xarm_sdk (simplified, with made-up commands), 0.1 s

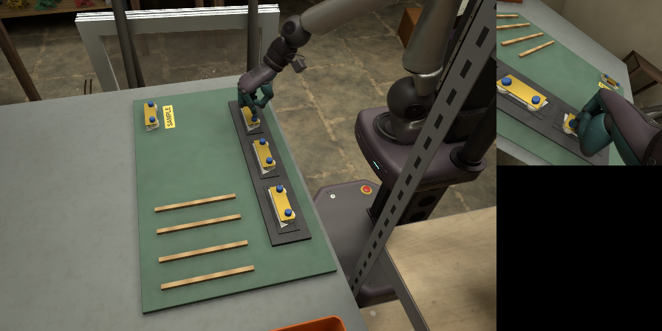R 459 -93 67, 1 12 -99, 100 4 1, 0, tips 21 44 80, 18 44 123, 6 43 75, -10 40 67, -22 38 59. Base. Camera 655 669 737, -15 -65 -75, -97 23 1
arm.set_servo_cartesian([458.8, -92.6, 67.4, 179.3, -6.8, 92.5])
arm.set_gripper_position(0)
arm.move_thumb(21.3, 43.5, 80.4)
arm.move_index(17.9, 43.6, 123.0)
arm.move_middle(5.8, 43.3, 74.8)
arm.move_ring(-10.1, 39.8, 66.6)
arm.move_little(-22.2, 38.3, 59.3)
base.move(0.0, 0.0, 0.0)

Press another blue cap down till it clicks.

arm.set_servo_cartesian([454.9, -92.2, 67.5, 180.2, -6.5, 92.6])
arm.move_thumb(21.4, 44.0, 80.7)
arm.move_index(16.0, 52.5, 125.8)
arm.move_middle(5.7, 43.1, 75.1)
arm.move_ring(-10.2, 39.8, 66.5)
arm.move_little(-22.1, 38.3, 59.2)
base.move(-0.1, -0.1, 0.0)
